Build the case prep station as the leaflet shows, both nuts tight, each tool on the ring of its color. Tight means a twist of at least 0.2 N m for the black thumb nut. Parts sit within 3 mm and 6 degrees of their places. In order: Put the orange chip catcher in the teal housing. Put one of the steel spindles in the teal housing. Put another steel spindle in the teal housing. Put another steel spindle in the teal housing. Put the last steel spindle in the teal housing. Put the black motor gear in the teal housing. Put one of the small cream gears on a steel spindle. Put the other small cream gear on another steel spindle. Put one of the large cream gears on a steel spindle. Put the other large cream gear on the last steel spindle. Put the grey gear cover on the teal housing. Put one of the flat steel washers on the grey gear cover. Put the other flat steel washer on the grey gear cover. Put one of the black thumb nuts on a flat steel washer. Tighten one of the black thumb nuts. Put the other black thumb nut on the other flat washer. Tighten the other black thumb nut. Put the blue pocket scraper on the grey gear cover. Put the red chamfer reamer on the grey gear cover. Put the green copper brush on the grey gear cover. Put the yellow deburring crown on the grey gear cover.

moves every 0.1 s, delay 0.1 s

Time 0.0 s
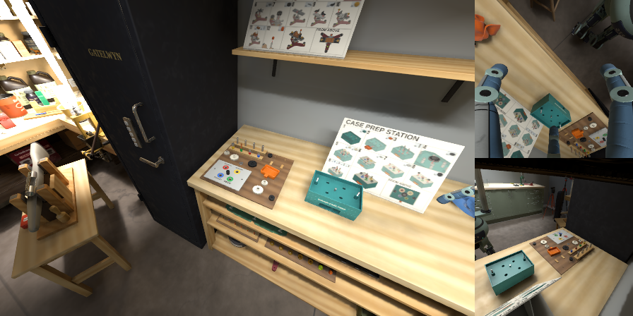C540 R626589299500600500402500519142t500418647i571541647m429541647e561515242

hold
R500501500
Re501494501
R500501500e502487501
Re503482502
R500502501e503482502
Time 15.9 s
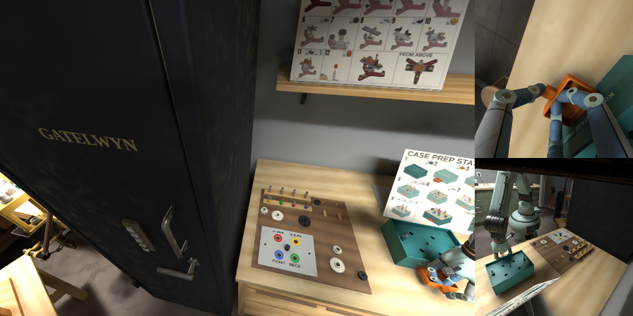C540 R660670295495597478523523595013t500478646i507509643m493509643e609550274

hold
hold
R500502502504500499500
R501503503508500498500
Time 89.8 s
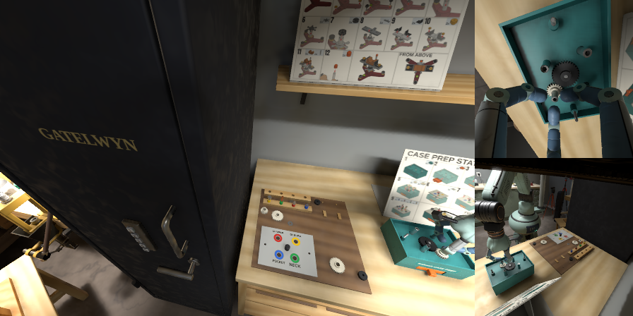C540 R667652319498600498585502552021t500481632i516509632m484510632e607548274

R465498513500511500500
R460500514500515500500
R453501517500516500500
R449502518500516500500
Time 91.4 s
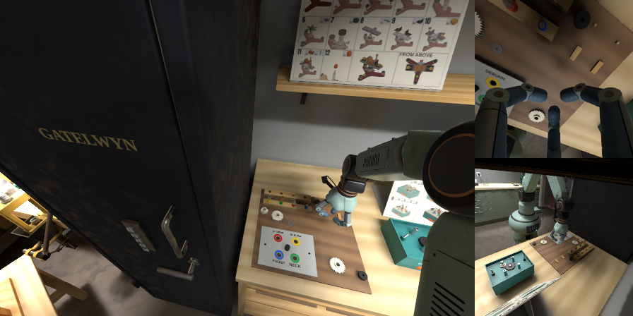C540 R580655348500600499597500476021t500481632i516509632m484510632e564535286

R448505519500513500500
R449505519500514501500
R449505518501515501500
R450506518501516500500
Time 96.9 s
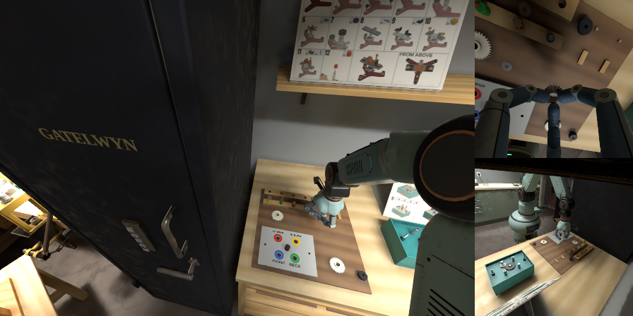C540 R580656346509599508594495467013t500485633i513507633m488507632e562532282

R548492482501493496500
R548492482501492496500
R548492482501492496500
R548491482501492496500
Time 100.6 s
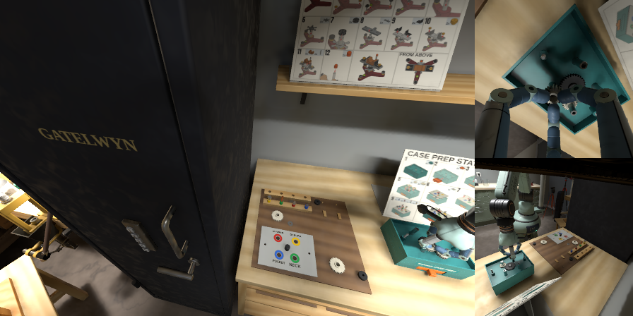C540 R658654320505600508599495510013t500485633i513507633m487507632e600540271

hold
hold
R500501500498500503500
R501501501495500505500i487491490m512490490
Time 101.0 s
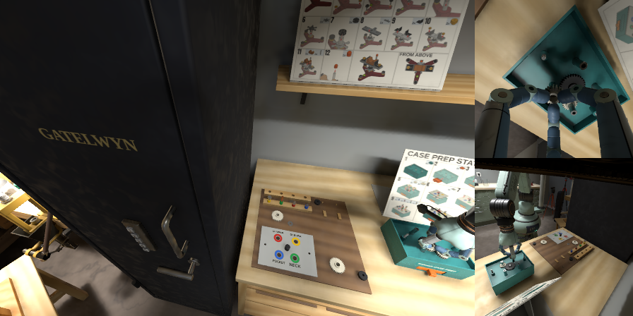C540 R658653320504600508599495510013t500485633i513507633m487507632e600540271

R502501501495500506500
R501501501495500506500
R501505500
R500510500
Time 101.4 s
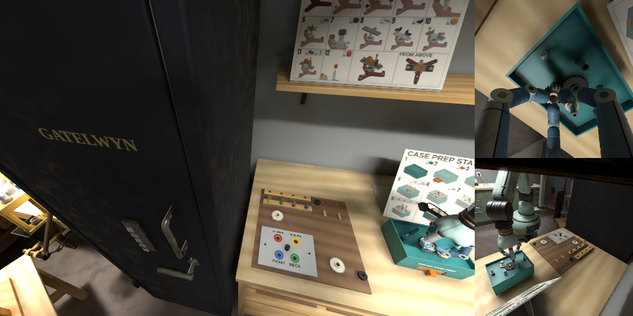C540 R658654320496600500599504510013t500485633i513507633m487507632e603544274

R500513500
R500513500
R500511500
R500508500
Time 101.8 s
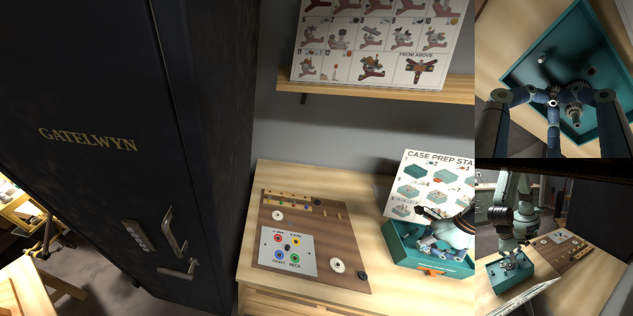C540 R658660320496600500599504510013t500485633i513507633m487507632e605547275

R500504500
hold
hold
Rt500506496i493495496m506495496
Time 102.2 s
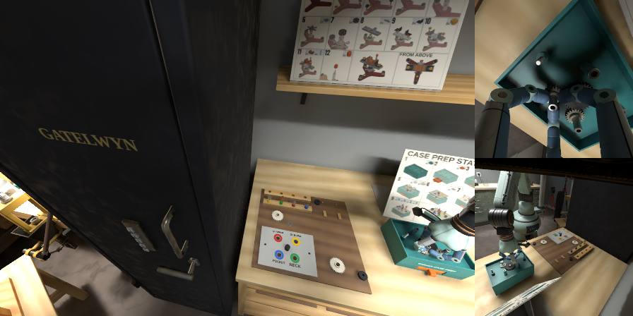C540 R658661320496600500599504510013t500485633i513507633m487507632e605548276

Rt500500499i499500500m501500500
Rt500498500i502501500m498501500
Rt500495500i504502500m496502500
Rt500496500
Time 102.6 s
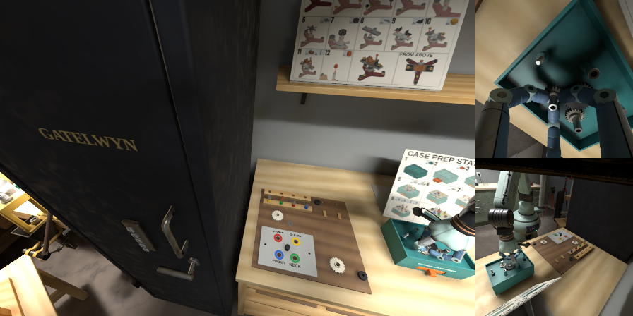C540 R658661320496600500599504510016t500483633i514508633m486508633e605548276

Rm497502500
hold
hold
R500496500
R500488500
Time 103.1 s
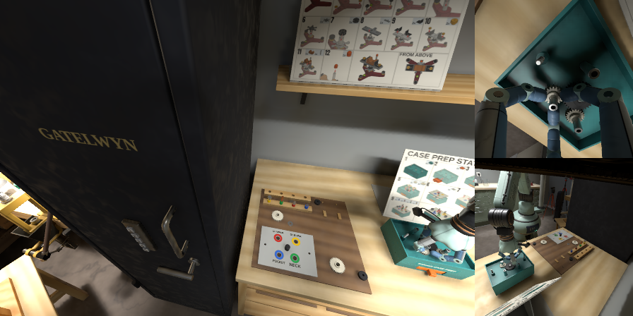C540 R658661320496600500599504510022t500480633i516509633m483509633e605548276

R498482500
R495480500
R486483499
R475489497t500501500
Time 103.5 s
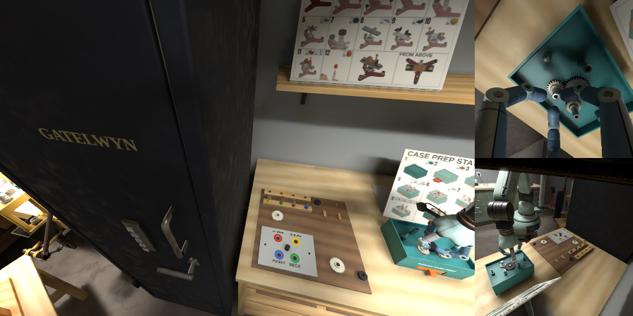C540 R656653320496600501599504510022t500480633i516509633m483509633e603544274

R469494497500496500500
R469498497500491500500
R467502496500487500500
R459504496500484499500
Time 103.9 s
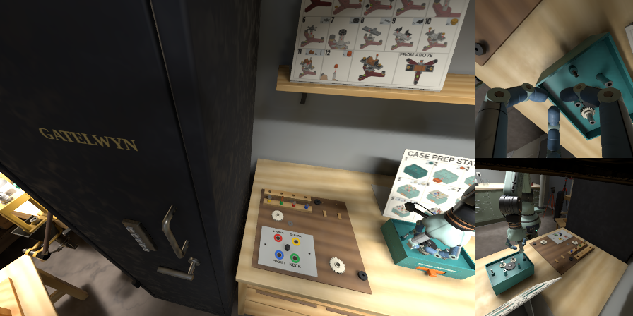C540 R644651318496600500598503519021t500481633i516509633m483509633e595537272

R452505495500483499500
R448506495500483499500
R448507495500484500500
R448508495500485500500
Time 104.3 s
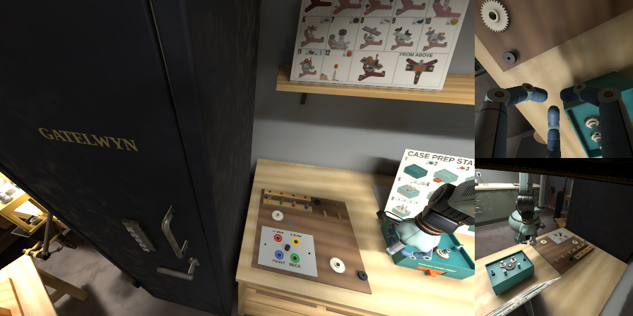C540 R623654316499600500590501543021t500481633i516509633m483509633e584530270

R449510495500484500500
R451510495500483499500
R457510495500484500500
R464509496500486500500
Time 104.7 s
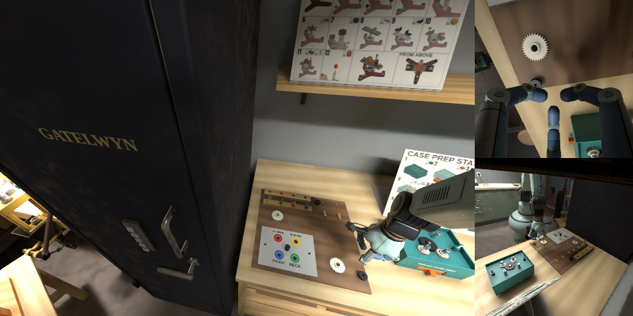C540 R601658313500600500577500563021t500481633i516509633m483509633e574526269

R469511497500491500500
R469515497
R475518497
R486518499
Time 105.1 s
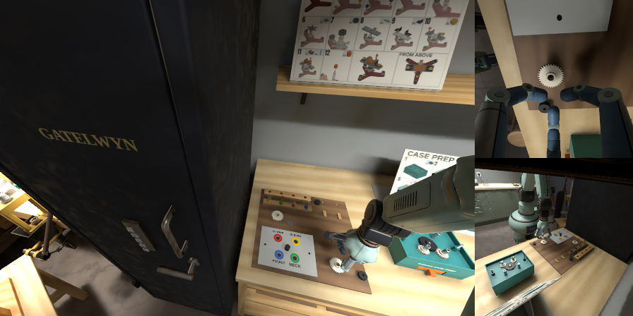C540 R587664312501600500570500572021t500481633i516509633m483509633e569526271

R496514500
R500507500
hold
hold
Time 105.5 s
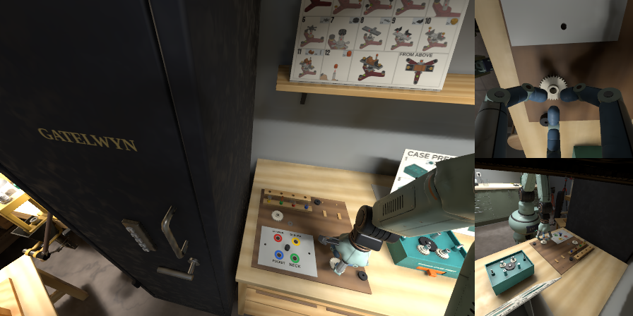C540 R585668311500600500570500571021t500481633i516509633m483509633e569528275

hold
R500507500t500496500i504502500m497502500
R500513500
R500515500
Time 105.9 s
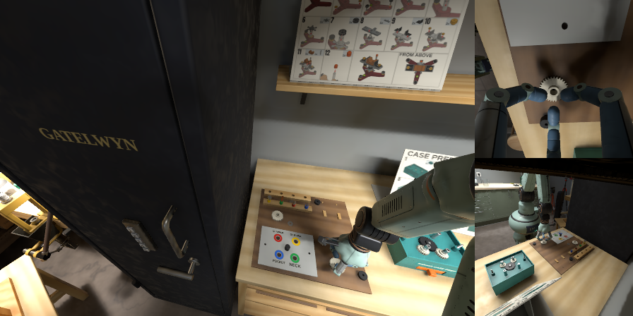C540 R585670311500600500570500571025t500480633i518510633m482510633e570529276

R500514500
R500508500
hold
R500500500
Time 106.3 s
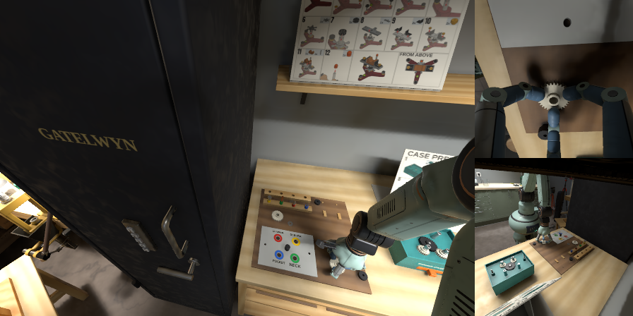C540 R585675311500600500570500571029t500477633i520511633m480511633e571532280

hold
Rt500506500i495498500m504497500
hold
Ri495498500m504498500
Rt500504500i495497500m505498500
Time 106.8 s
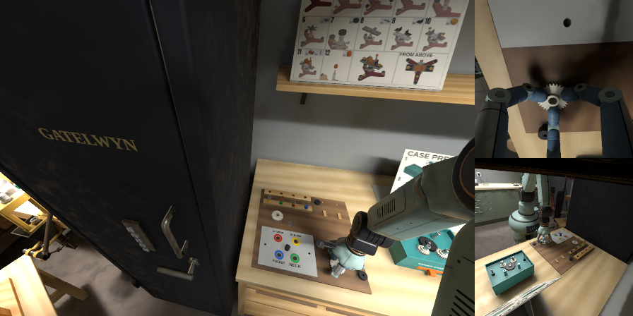C540 R585675311500600500570500571021t500482633i516510633m483509633e571532280

Rt500503500i495497500m505498500
Rt500503500i495497500m505497500
Rt500500499i499499499m501499499
Rt500503497i494497495m506496495
Rt500507494i489494491m511493491
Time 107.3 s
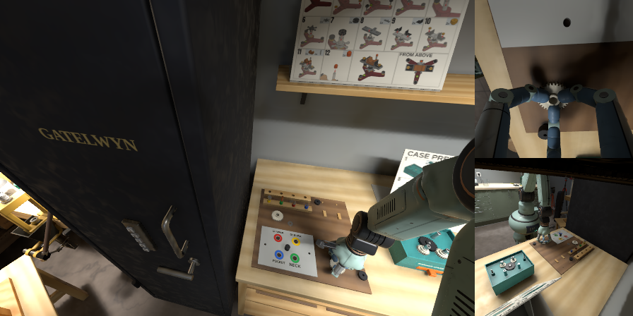C540 R585675311500600500570500571015t500484633i513507634m486508634e571532280

Rt500511493i486492489m514492489
R500499500
R500494500
R501487500t500508494i489494492m512493491
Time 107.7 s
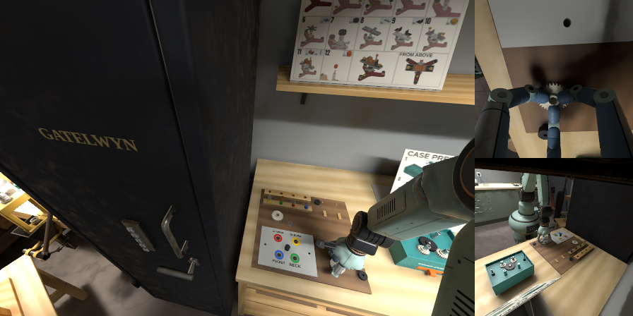C540 R585675311500600500570500571013t500485632i512507632m487508632e571532280

R505481501t500507496i491495494m510494493
R512477502
R524476505500499500500
R535476507501497499500
